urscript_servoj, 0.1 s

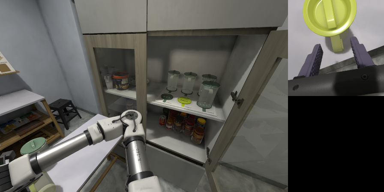R joints -20 94 -84 127 -117 85 80, 328 498 995, 21 52 -83, 93 -37 0, 52. Torso joints 653. Base. Head 14 29. Camera 258 22 1471, 85 22 -48, 25 -97 0
servoj([-0.3522, 1.6422, -1.4705, 2.2095, -2.0376, 1.4918, 1.3881])
rq_move(135)
set_torso([0.653])
set_base([0.000, 0.000, 0.0000])
set_head([0.2506, 0.4988])

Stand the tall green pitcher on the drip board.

servoj([-0.3593, 1.5975, -1.5555, 2.2057, -2.1275, 1.4556, 1.4089])
set_base([0.000, 0.000, -0.0001])
